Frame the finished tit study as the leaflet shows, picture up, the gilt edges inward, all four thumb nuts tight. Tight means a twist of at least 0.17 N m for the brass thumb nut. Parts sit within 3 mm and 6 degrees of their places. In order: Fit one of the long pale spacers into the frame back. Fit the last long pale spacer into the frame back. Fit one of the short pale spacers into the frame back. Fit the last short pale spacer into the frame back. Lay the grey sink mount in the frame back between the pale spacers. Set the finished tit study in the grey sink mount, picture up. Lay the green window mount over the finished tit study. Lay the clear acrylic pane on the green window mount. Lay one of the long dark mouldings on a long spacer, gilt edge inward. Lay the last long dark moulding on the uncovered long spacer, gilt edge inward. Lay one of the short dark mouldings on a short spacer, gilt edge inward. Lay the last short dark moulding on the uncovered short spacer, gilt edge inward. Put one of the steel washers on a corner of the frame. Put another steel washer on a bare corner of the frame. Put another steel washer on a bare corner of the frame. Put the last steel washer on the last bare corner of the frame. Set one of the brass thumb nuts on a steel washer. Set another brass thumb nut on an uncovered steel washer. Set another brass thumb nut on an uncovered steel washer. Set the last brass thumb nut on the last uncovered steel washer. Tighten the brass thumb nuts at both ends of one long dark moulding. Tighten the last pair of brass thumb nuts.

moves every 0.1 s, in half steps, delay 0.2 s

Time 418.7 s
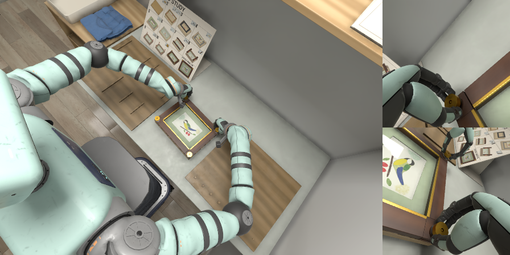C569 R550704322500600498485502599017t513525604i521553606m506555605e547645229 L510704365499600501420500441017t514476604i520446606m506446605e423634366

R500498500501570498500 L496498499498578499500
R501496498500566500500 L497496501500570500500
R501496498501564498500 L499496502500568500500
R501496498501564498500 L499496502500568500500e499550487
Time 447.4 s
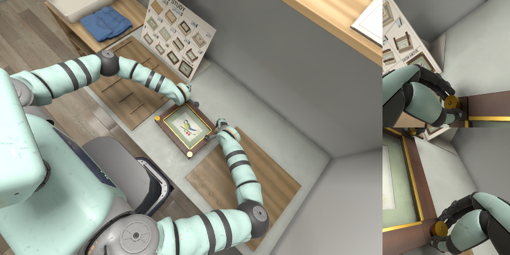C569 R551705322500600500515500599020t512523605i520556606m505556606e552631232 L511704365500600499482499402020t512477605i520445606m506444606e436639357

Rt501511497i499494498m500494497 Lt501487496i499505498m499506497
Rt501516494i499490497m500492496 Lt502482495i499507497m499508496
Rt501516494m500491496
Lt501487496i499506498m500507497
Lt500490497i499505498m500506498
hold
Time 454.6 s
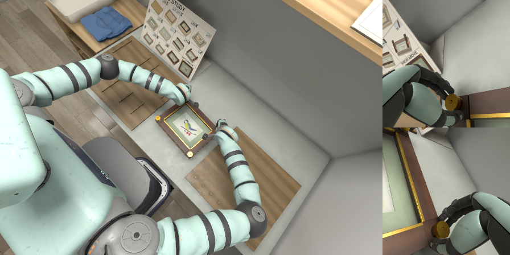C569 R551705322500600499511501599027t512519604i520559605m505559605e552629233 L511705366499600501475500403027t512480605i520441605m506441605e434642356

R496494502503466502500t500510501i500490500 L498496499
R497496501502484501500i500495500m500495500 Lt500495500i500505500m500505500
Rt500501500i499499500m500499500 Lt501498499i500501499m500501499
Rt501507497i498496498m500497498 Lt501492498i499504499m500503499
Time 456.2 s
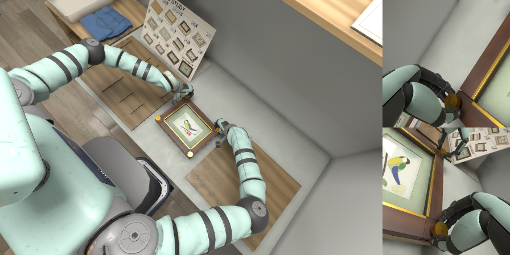C569 R551705322500600500475500597017t513524604i521553605m505554605e552631234 L511705366499600501403499476016t512475604i520445605m505447604e421633368

L499494502500576500500e507512493
L500494500500576500500
R497496498 L498496499498580499500
L498496499498586499500
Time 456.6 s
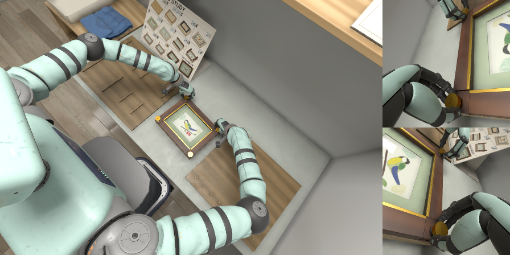C569 R551705322500600501475499597018t513524604i520553606m505554605e552630234 L511705366499600501404499526016t513475604i521445605m505448604e422634367

L497494498498574499500
L496496495498538499500
hold
Li498510497m501504499
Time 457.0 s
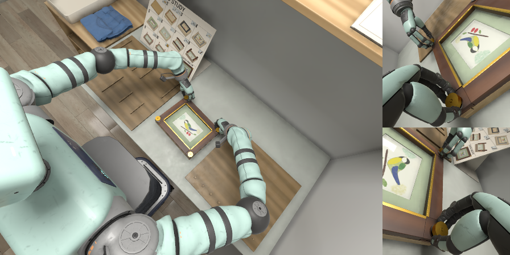C569 R551705322500600501475499597018t513524604i520553606m505554605e552630234 L511705366501600500427501568016t513475604i521445605m505448604e430640360

Lt501487496i498509497m501503499
Rt501513496 Lt501493498i499505498m500502499
Ri499493498 L495494497502498501500t500499500i500501500m499501500
Rm500494498 L495494497502494501500t500501500i500499500m499500500
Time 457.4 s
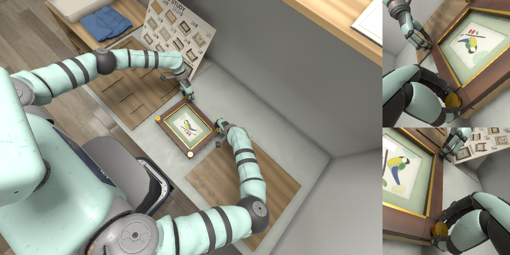C569 R551705322500600501475499597017t513524604i520553606m505554605e552630234 L511705366500600500427500568017t512475604i520445605m505447604e430640360

Rt501513496 L495496497500488500500t501501500i500498500m500499500
Rt501514496 L495496497500470500500t501501500i500498500m500498500
L497496498500438500500t501502500i500497500m500497500
Rm499493498 L496496499500418500500t501503499m500497499
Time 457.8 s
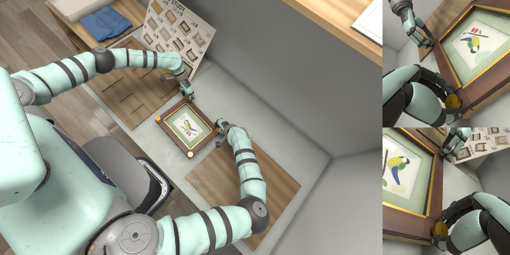C569 R551705322500600501475499597017t513524604i521553606m506554605e552630234 L511705366500600501419499559021t512478605i520443605m505445605e427639362

L497496498501418498500
Rt501515495i498492497m499493497 L496496495501422498500t500501500e492466516
L496496495498420499500
L498496499498414499500m500499501
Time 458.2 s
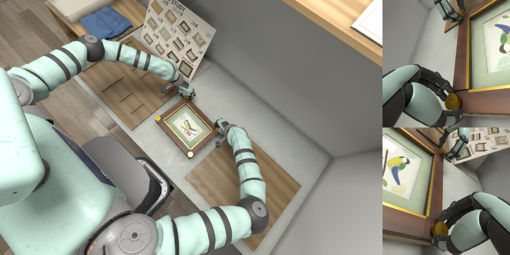C569 R551705322500600501475499597017t513524604i520553605m505554605e552631234 L511705365499600501400499495026t513480604i520441605m505442604e421631368

L500496500501408498500
L500496500501406498500
L500496500503406499500m501500500
L498498499502406501500
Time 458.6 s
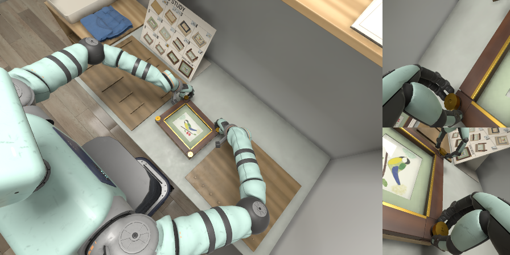C569 R551705322500600500475499597017t512524604i520553605m505554605e552631234 L511705365500600499426499433026t513480604i520441605m505442605e422637366

L497498498502406501500m501499500
L497498498502406501500
L497498498501406503500e571514436
L496498499501410503500t500498500i500502500m500502500
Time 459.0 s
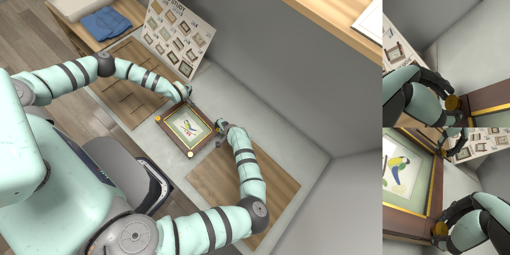C569 R551705322500600501475499597017t512524604i520553605m505554605e552631234 L511705365501600499478499402026t513480604i520441605m506441605e433644356

L497496498502436504500t500495500i500505500m500504500
L495498497501464503500
Lt500501500i499505500m500504500
L494496498502496501500i499505500m500504500
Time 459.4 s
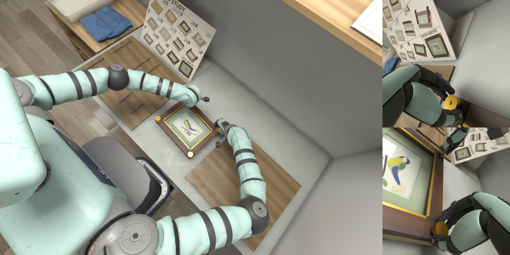C569 R551705322500600501475499597017t513525604i520554605m505554605e552630234 L511705365500600500528500404020t512477605i521445605m506444605e444645346

Lt501495499i499502500m500501500
Lt501487497i499505498m499503498
Rt500515496 L497498498500504500500t502482495i499507497m499505497
L496498499498538499500t501489497i499506498m499504498
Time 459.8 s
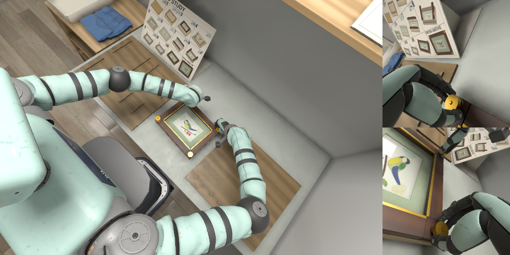C569 R551705322500600501475499597017t513524604i520554605m505554605e552630234 L511705365500600500528500404019t513477604i520446606m506445605e444645345

L496496502498576499500m500504499
L494496501500594500500e435486565
Rt500512496i499492498m500494498 L494498501500598500500t501487497i499507498m500505499
Rt499510497i499494498m500495498 L497498501499600502500t501486496i499508497m500505498
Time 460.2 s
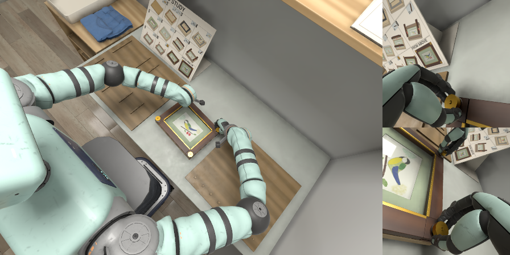C569 R551705322500600501475499597017t512524604i520554605m505554605e552630234 L511705365500600500482500402018t513476604i520446605m505446604e434644355

L498496499500600500500t500485496i499509497
L498496499498600499500e452468540
L496496499498600499500
L497496498498594499500
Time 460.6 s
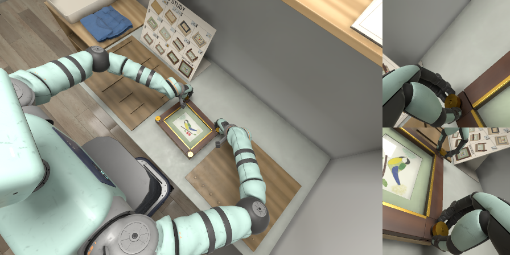C569 R551705322500600500475500597017t512524604i520553605m505554605e552631234 L511705365499600501415499448017t512476604i520446605m505446604e422638365

L497496498497586501500e504456512
L497496501498580499500
L499496502499574497500
L497496501500574500500
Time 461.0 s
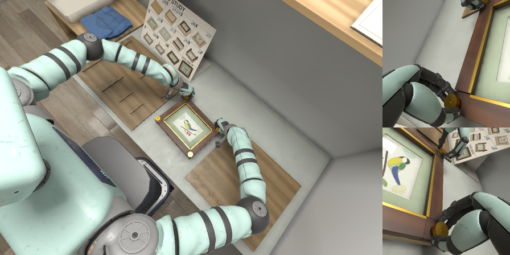C569 R551705322500600501475499597018t512524604i520554605m505554605e552630234 L511705366499600501400499509017t512475604i520445605m505446604e421631368

L498496499500584500500
L498496499498592499500
L497496498497566498500
L496496495498526499500
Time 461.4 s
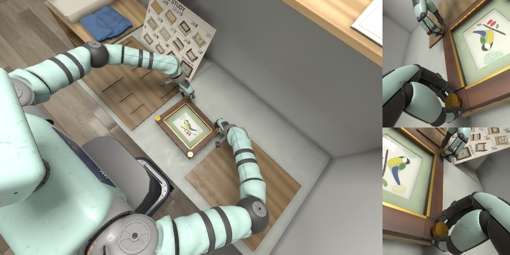C569 R551705322500600500475500597018t512524604i520554605m505554605e552630234 L511705366500600501424500565017t513475604i520445605m505446604e427639362

Rt500512497 Lt499489496
Rt500513496i499493498m500494498 L497496498t499488496
Rt500514496i499492498 Lt500487496
hold
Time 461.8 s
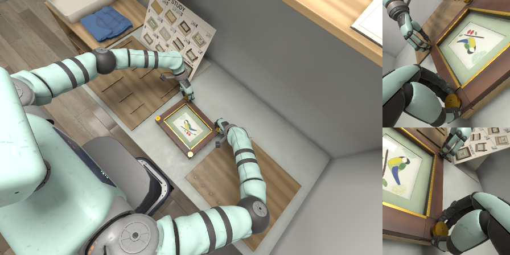C569 R551705322500600500475500597017t512524604i520554605m505554605e552630234 L511705366500600500428500569017t512475604i520445605m505446604e430639360

Rt501515496m500493498 Lt500488497i499508498
Rt502524490i498487495m500488495 Lt500495499i499503499m500502499
Rt503529487i497485494m500486494 L497494498t500501500i500499500m500499500
Rt502528488 Lt500501500
Rt502524491i498487496m500488495 L497494498t500501500i500498500m500498500
Rt502527488i498485495m499486494 L497486498t500502500i500498500m500498500
Rt503530486i498484494m499485493 L497474498500498500500t500501500i500499500m500499500
